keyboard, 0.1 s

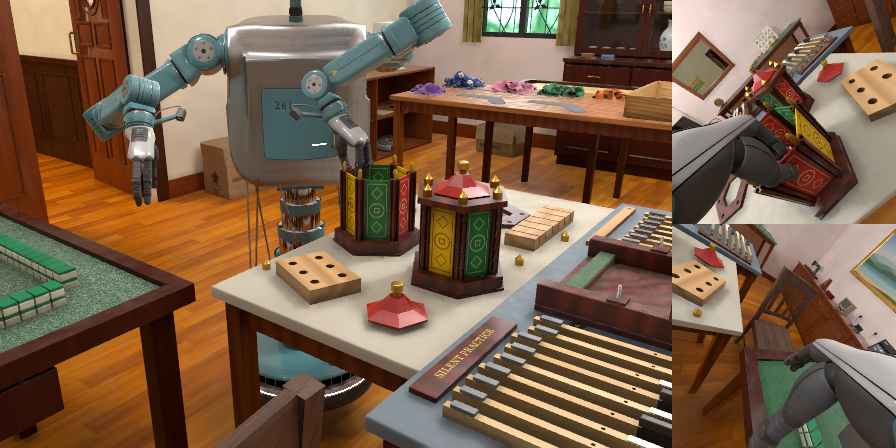R -407 394 1296, 0 100 0, 11 0 -99, 96, tips 15 -12 123, 21 106 124, 4 106 125. L 36 392 1402, 3 100 -1, -77 3 64, 2, tips 16 -39 125, 21 -56 125, 4 -55 126. Base. Camera 544, 0 34 94, 100 1 0

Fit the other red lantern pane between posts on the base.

L> z5 thumb 0 1 0 index 0 -2 0 middle 0 -2 0
